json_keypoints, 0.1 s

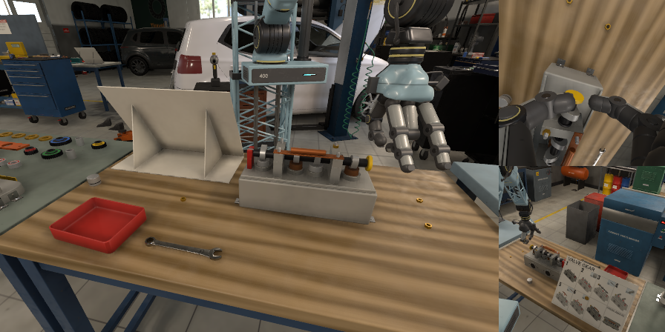R 783 82 175, 8 -1 -100, 99 -12 8, 17, tips 0 -21 157, 30 124 157, 0 19 160, -30 119 162. Base. Camera 1221 -312 394, -87 16 -47, 18 98 0
{"arm": {"points": [773.6, 82.4, 294.2, 764.7, 84.0, 173.1, 801.0, 79.5, 176.0], "thumb": [0.0, -21.0, 157.4], "index": [30.3, 124.2, 156.9], "middle": [0.0, 19.0, 159.9], "ring": [-30.3, 118.6, 162.3]}, "base": [0.0, 0.0, 0.000]}

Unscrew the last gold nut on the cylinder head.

{"arm": {"points": [744.0, 44.1, 316.9, 731.0, 45.7, 196.2, 767.2, 43.0, 197.8], "thumb": [0.0, -21.1, 157.5], "index": [30.3, 124.3, 156.8], "middle": [0.0, 19.1, 159.8], "ring": [-30.3, 123.1, 157.8]}, "base": [0.2, 0.0, 0.000]}
